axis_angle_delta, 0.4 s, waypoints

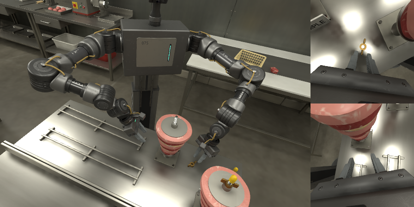R 472 -111 149, 15 55 -82, 96 -27 0, 50. L 585 165 55, 9 -30 -95, -96 -28 0, 25. Base. Camera 1002 -219 841, -72 21 -66, 20 98 9

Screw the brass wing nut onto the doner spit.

right position: 0.0 0.0 0.0
left position: 0.1 0.1 -3.4; rotation: 0.03 0.07 -1.00 0.6; gripper: 1.6
base: 0.0 0.0 0.0
